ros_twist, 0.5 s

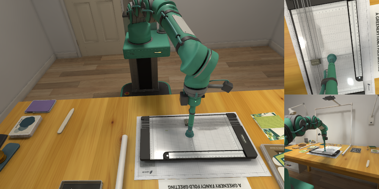R 810 198 22, 4 1 -100, 100 0 4, 0. Camera 1226 66 577, -77 -6 -64, -1 100 -8

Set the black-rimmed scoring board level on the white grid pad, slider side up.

twist: {linear: {x: -0.001, y: 0.001, z: -0.027}, angular: {x: -0.01, y: 0.00, z: 0.02}}
gripper: {position: 0.000}
